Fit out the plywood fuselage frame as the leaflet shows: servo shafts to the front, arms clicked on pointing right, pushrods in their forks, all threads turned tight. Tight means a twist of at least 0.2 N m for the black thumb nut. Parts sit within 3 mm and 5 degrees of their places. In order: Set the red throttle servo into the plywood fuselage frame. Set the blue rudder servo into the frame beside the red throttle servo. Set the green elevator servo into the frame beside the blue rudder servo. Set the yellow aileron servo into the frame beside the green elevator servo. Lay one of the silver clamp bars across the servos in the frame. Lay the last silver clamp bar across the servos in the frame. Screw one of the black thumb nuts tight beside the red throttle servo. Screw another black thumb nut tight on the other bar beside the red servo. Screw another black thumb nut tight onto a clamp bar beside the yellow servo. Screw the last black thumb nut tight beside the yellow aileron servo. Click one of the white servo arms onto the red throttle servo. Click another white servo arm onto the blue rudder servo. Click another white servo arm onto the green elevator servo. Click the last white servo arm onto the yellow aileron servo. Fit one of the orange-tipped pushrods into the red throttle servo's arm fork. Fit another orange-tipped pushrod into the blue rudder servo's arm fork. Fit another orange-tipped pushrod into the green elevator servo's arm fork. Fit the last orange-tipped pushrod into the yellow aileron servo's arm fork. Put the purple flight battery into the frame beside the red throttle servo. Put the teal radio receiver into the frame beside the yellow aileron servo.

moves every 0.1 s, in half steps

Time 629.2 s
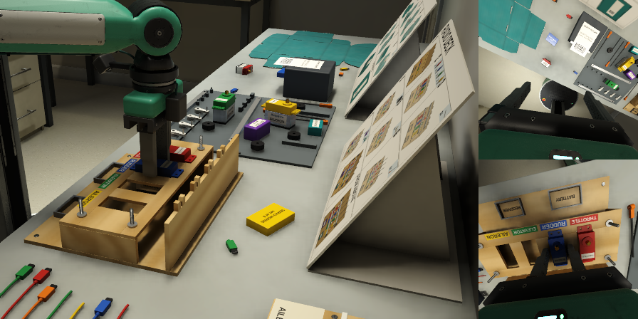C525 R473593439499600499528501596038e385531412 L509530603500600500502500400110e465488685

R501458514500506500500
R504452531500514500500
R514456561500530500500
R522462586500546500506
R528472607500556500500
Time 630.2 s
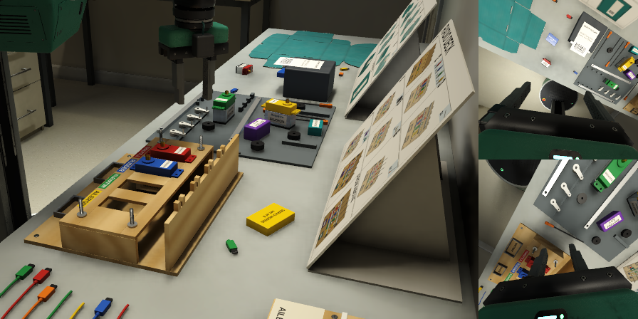C525 R485580482499600499588501547044e419516418 L509530603500600500502500400110e464488685

R534502624501568498500
R534506624501566498500
R533512622501564498500e614468575
R530518615503562499500e603474577
R523522596501552498500
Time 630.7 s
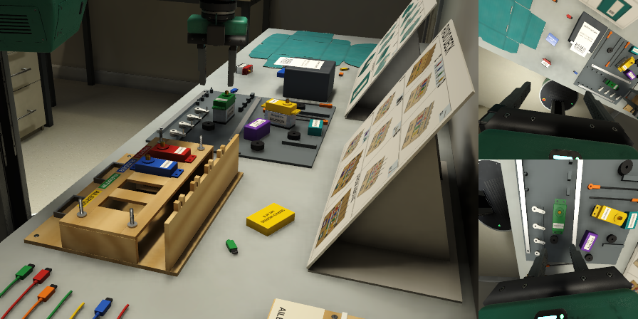C525 R494582513499600499600501490044e448507436 L510530603500600500502500400110e464488684

R518526574501540498500
R510526544501526498500
R505522522501512498500
R500512507501504498500
hold
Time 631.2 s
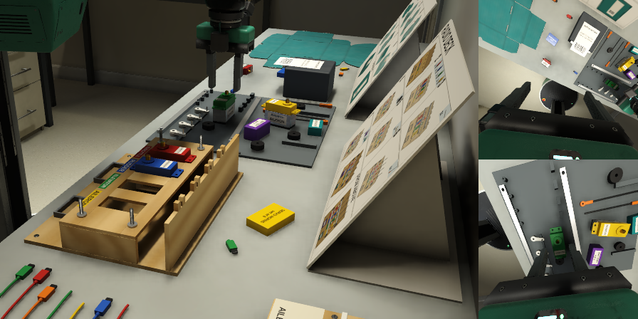C525 R497588524500600499595500470044e458508444 L509530603500600500501500400110e464488685

hold
hold
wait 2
R498500499
hold
hold
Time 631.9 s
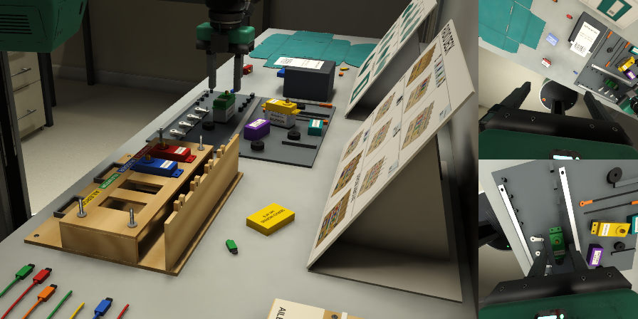C525 R497589524500600500595500470044e458508444 L509530604500600500502500400110e464488685

hold
R499506502
R499514502
R499520502
R497524501
R497520501
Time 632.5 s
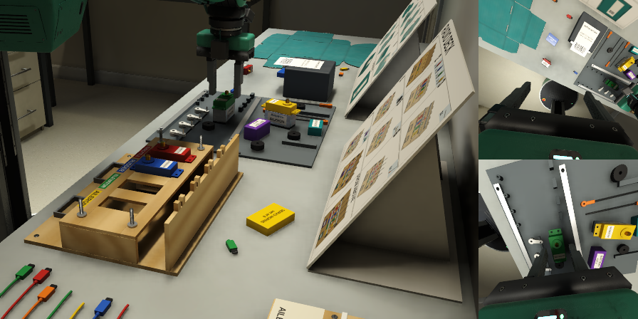C525 R497593524500600500595500470044e459510444 L510530604500600500502500400110e464488685

R498514499
R500508500
R497506501
hold
R497500501
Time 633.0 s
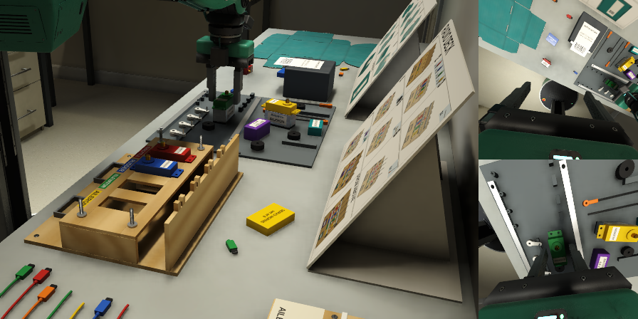C525 R497596524500600499595500470044e459512445 L509530604500600500502500400110e464488685

R499498502500500500460
R499498502500500500460
R499498502500500500462
hold
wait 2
R497484498
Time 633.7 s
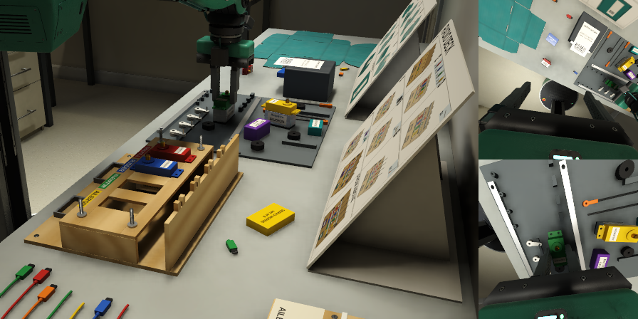C525 R497595524500600500595500470028e459512445 L509530604500600500502500400110e464488685

R495468492500496500500e490484494
R490448470500486500500e471480478
R483438447500474500500e449480457
R474440416500462500500e424492437
R468446391500452500500e401504425
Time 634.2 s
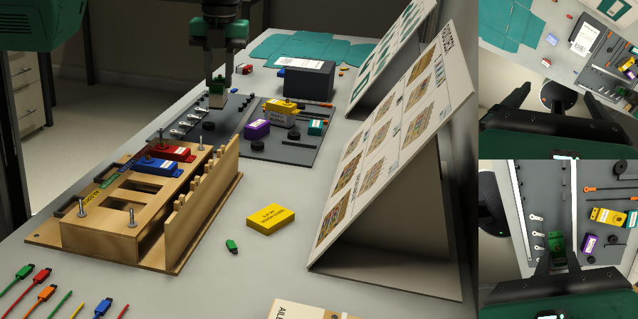C525 R493582510500600500600500491028e448508435 L509530604500600499502500400110e464488685

R464458379499446502500e393518427
R461468377499442502500e388528433
R461476377499440502500e388534442
R460482374498440499500
R461486373498440499500
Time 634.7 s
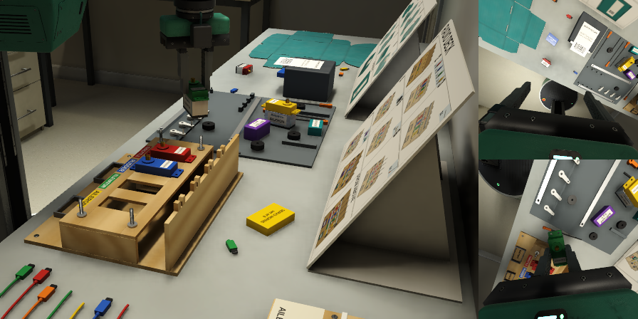C525 R483576478500600501590500543028e417516417 L509530603499600500502500400110e464488685

R459490372497440501500
R460494374499440502500
R460496374499440502500
R462500371498440499500
R465504375498442499500
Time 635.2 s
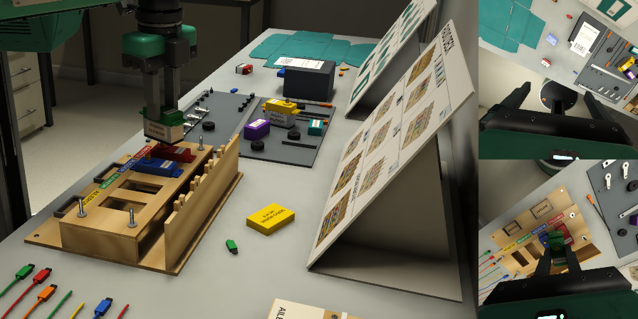C525 R473575444500600501555499583028e389529412 L509530603500600500502500400110e464488685

R469508387497448501500e441536504
R473512406497456501500
R482520435498468499500
R487528459497482501500
R494530482497492501500
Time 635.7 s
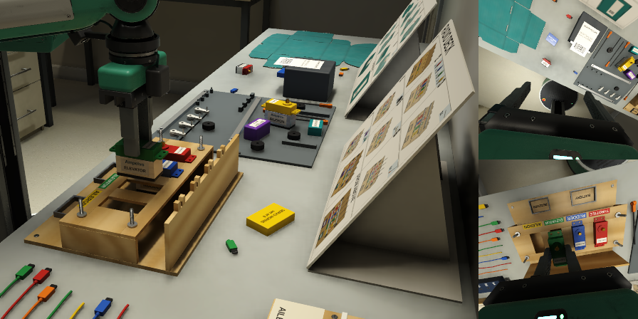C525 R468581426499600501528500596028e378536413 L509530603500600500502500400110e465488685

R498526496
R499516502
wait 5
R498496503
hold
R498496503
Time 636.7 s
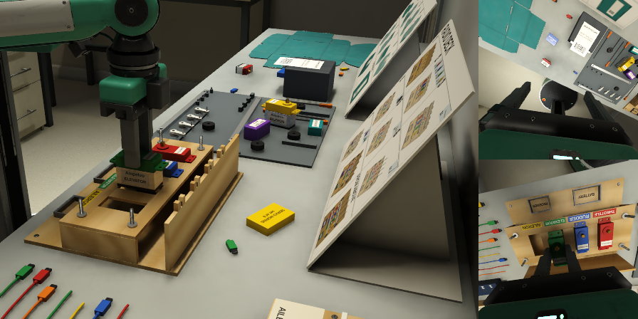C525 R468584426499600500527500596028e377536413 L509530603500600500502500400110e465488685

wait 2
R498498503
R498500503
R498502503
R499504502
R499504502
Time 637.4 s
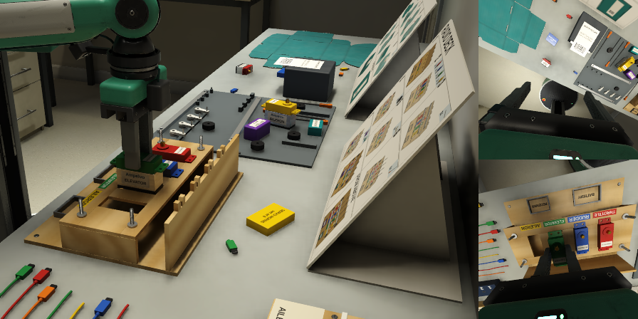C525 R468586426499600500527500596028e377536413 L509530603500600500502500400110e465488685

R497504501
hold
hold
hold
R499510502
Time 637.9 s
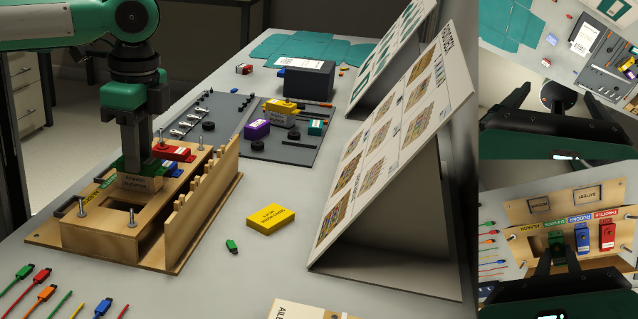C525 R468587426499600500527500596028e377536413 L509530603500600500502500400110e465488685

R499522502
R499526502
R499522502
R496518502
R496512502
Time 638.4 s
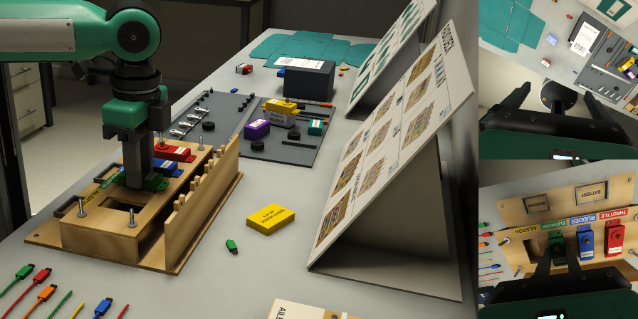C525 R468593426499600500527500596028e377535413 L510530603500600500502500400110e465488685

R499504502
R499502502
hold
R496500502500500500510
hold
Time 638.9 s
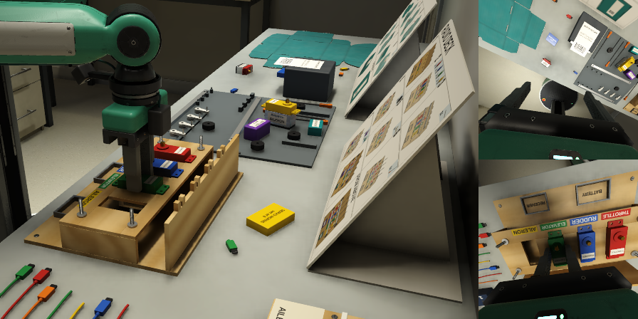C525 R468594426499600500527500596032e377535413 L509530603500600500502500400110e465488685

hold
R499496502
hold
hold
hold
R499484502
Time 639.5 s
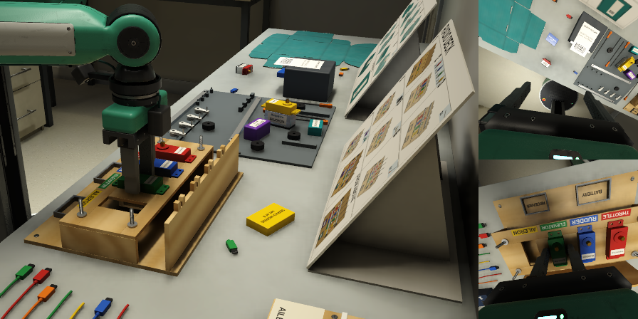C525 R468594426499600500527500596038e377535413 L509530603500600500502500400110e465488685

R500468504e504508500
R505454515e513502498
R514452530500502500500
R533456558500504500500
R551464585500506500506
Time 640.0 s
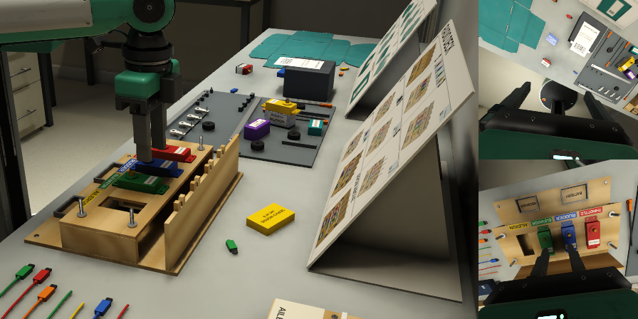C525 R474584434500600500529500596041e382534412 L509530603500600500502500400110e464488685

R562472604500508500500
R565480611500508500500
R568484615501508498500e613440516
R569488613501508498500e617442523
R569488613501510498500e620444534
